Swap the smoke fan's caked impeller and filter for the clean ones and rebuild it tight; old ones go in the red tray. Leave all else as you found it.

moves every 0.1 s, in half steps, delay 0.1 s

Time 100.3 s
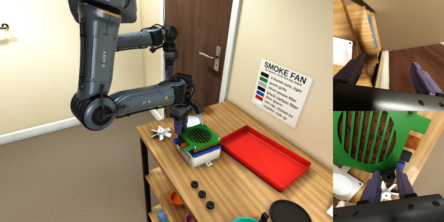C533 R516644444500600500434500425033e454576382 L504623544500600500487500599094e421571507

R502500499499616498500
R500500500499616498500
R500500500500614500500
R500500500500614500500
R500500500500616500500
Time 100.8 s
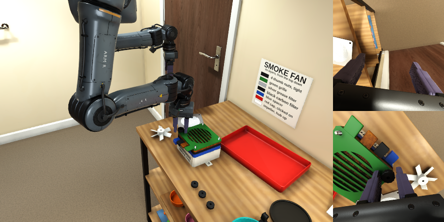C533 R516644444500600500403500525033e454576380 L504623544500600500487500599094e421571507

R502500499500616500500
R500500500500614500500
R500500500500614500500e519506513
R500500500500616500500
R501500502500616500500
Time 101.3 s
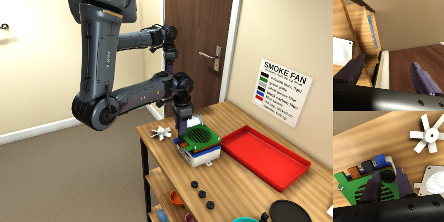C533 R516644444500600500468500595033e456577382 L504623544500600500487500599094e421572507

R500500500500614500500
R500500500500616500500
R499500498498616501500e519504513
R500500500498614501500e514502502
R502500499500614500500e504500498
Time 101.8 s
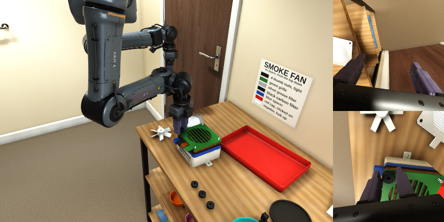C533 R516644445500600500578500562033e460579387 L504623545500600500487500599094e421571507

R499500498500616500500e500500500
R500500500500616500500e502500499
R500500500500616500500e500500500
R500500500500616500467e500500500
R500500500500616500500e500500500
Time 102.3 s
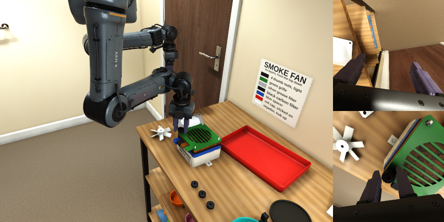C533 R516644444500600500591500458033e460579387 L504623544500600500487500599094e421572507

R500500500500608500500e502502504
R500500500500568500500
R498500501500516500500
R500500500500454500500
R500500500500406500500
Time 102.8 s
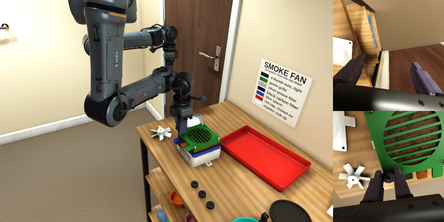C533 R516644444500600500540500409025e461579388 L504623544500600500487500599094e421572507

R500500500500386500500
R500500500500384500500
R500500500500384500500
R500500500500384500500
R500500500500384500500
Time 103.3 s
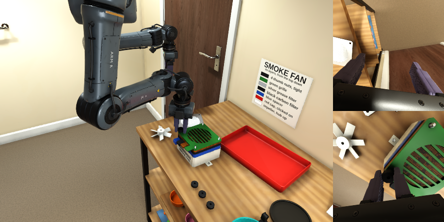C533 R516644444500600500599500485025e457577383 L504623544500600500487500599094e421572507

R500500500500384500500
R501500502500384500500
R501500502500384500500
R501500502500384500500
R501500502500386500500
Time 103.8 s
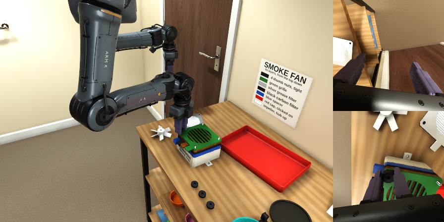C533 R516644444500600500566500576025e454576380 L504623544500600500487500599094e421572507

R501500502500386500500
R501500502500384500500
R501500502500384500500
R501500502500384500500
R501500502500384500500
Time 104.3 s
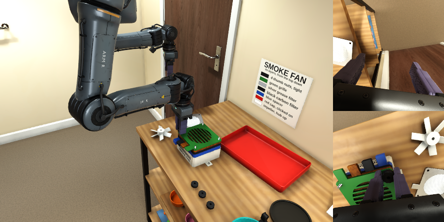C533 R516644444500600500452500588025e453576381 L504623544500600500487500599094e421572507

R501500502500384500500
R501500502500384500500
R501500502500384500500
R501500502500386500500
R501500502500386500500
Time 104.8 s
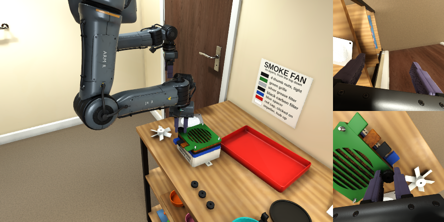C533 R516644444500600500400500496025e455577384 L504623544500600500487500599094e421572507

R501500502500384500500
R501500502500384500500
R501500502500384500500e517504512
R501500502500384500500e509502505
R501500502500384500500e504500503
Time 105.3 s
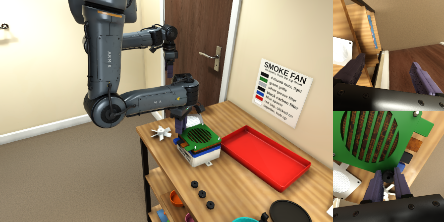C533 R516643444500600500459500409025e460579387 L504623544500600500487500599094e421571507

R501500502500384500500e500500500
R501500502500384500500e498500501
R501500502500384500510e501502502
R501500502500384500508e501500502
R501500502500392500500
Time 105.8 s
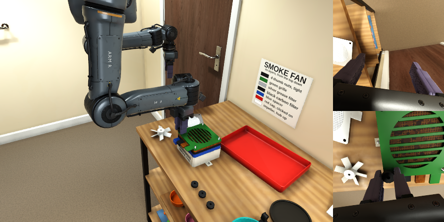C533 R516643444500600500563500422025e460579388 L504623544500600500487500599094e421571507

R501500502500432500500e506502504
hold
hold
R502500499500500500500
hold
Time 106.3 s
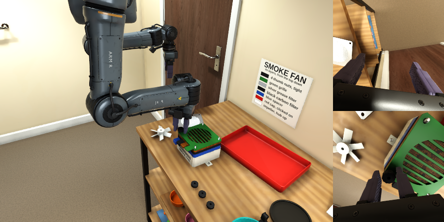C533 R516643445500600500593500464033e461579388 L504623544500600500487500599094e421571507

hold
hold
R500500500500550500500
R500500500500600500500
R497500499500614500500
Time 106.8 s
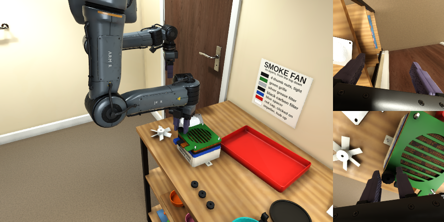C533 R517643445500600500581500441033e460579388 L504623544500600500487500599094e421571507

R498500501500616500500
R500498500499616498500
R499500498499614498500
R500500500500614500500
R500500500500614500500
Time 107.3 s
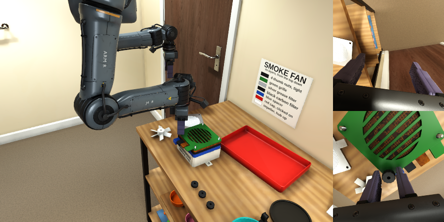C533 R516643444500600500484500401033e455577383 L504623544500600500487500599094e421571507

R500500500500616500500
R502500499499616498500
R500500500499616498500
R500500500500614500500
R500500500500614500500
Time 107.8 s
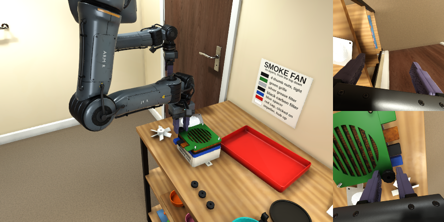C533 R516643444500600500404500471033e454576380 L504623544500600500487500599094e421571507

R501498502500616500500
R502500499499616498500
R500500500499616498500
R500500500500614500500
R500500500500614500500
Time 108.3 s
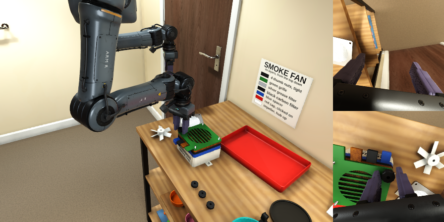C533 R516643444500600500431500572033e455576380 L504623544500600500487500599094e421571507

R500500500500616500500
R502500499500616500500e517506516
R500500500500616500500
R498500501500616500500
R499500498500614500500
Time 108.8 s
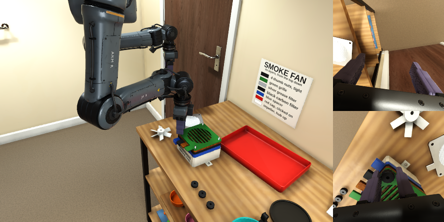C533 R516643445500600500534500594033e458578383 L504623545500600500487500599094e421571507

R499500498500614500500
R500500500500614500500e513504509
R500502500498616501500e508502498
R499502498498616501500e505500496
R500500500500616500500e499500498
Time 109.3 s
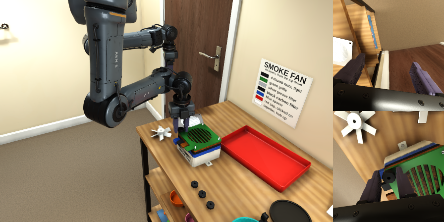C533 R516643444500600500599500512033e461579387 L504623544500600500487500599094e421572507

R500500500500616500500e500500500
R500500500500616500467e501500502
R500500500500616500500e500500500
R500500500500608500500e500500500
R500500500500566500500
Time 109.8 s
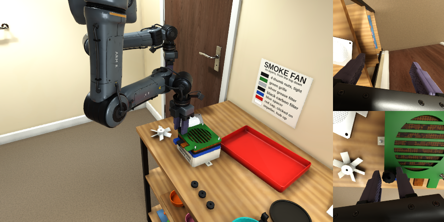C533 R516644444500600500556500417033e461579387 L504623544500600500487500599094e421572507

R500500500499516498500
R500500500500454500500
R500500500500406500500
R500498500500388500500
R500498500500384500500
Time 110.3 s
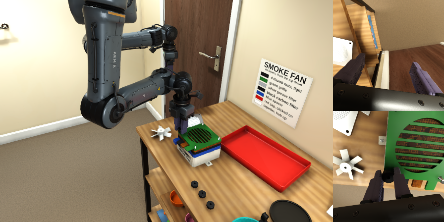C533 R516643444500600500576500435025e459578385 L504623544500600500487500599094e421571507

R501498502500382500500
R501498502500382500500
R501498502500384500500
R499498503500384500500
R499498503500384500500
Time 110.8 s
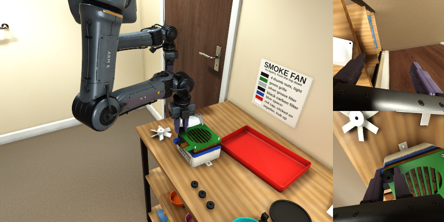C533 R516643444500600500592500540025e456577381 L504623544500600500487500599094e421572507

R499498503500384500500
R499498503500386500500
R499498503500384500500
R499498503500384500500
R499498503500384500500
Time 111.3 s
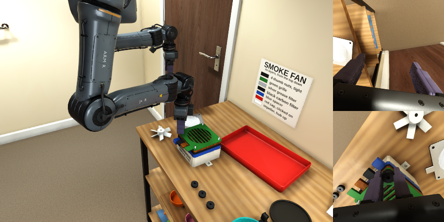C533 R516643444500600500505500600025e453576380 L504623544500600500487500599094e421572507

R501496502500384500500
R500496500500384500500
R500496500500384500500
R500496500500386500500
R501496502500386500500
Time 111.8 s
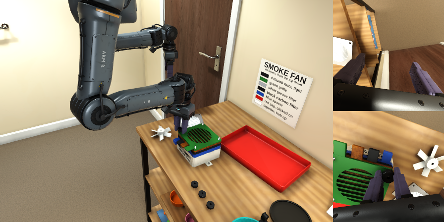C533 R516643444500600500419500558025e453577382 L504623544500600500487500599094e421572507

R501496502500384500500
R501496502500384500500
R500496500500384500500
R500496500500384500500
R500496500500384500500
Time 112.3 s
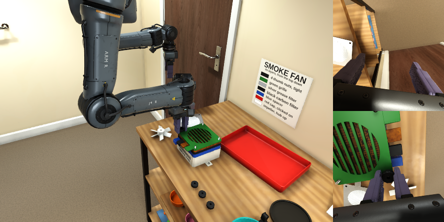C533 R516643444500600500411500454025e457578386 L504623544500600500487500599094e421572507

R501496502500386500500e510504515
R501496502500386500500e502502508
R500498500500384500500e500500500
R500500500500392500500e500500500
R500500500500434500500
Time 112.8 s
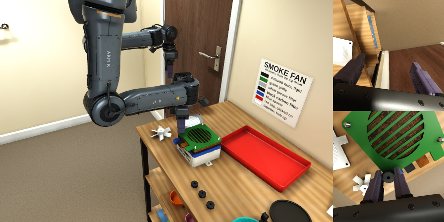C533 R516643444500600500512500401025e459579389 L504623544500600500487500599094e421571507

R500500500500478500500
hold
hold
R500486500502524499500
R502474495502552499500
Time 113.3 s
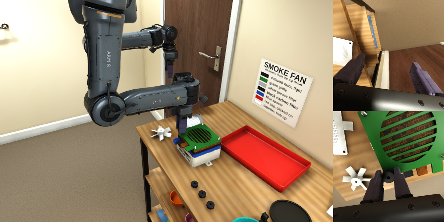C533 R516643444500600500531500405025e459579389 L504623544500600500487500599094e421571507

R507480472500574500500
R515494444498588501500
R522500412500596500500
R527500394499596498500
R528498387499596498500
